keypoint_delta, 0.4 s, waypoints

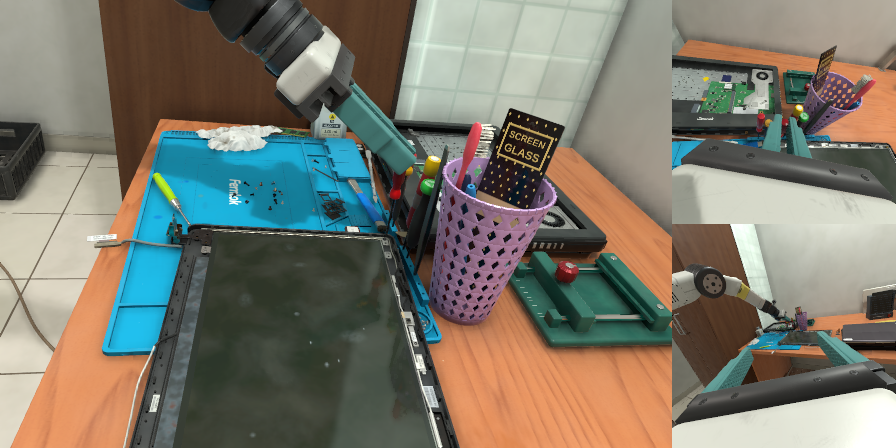R -541 86 94, 83 7 55, 55 -1 -84, 110. L 94 224 494, 78 62 -7, -9 0 -100, 11. Camera 343, 6 54 84, 99 -12 0

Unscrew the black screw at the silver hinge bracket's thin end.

R500500500 L510500533476500446488500420
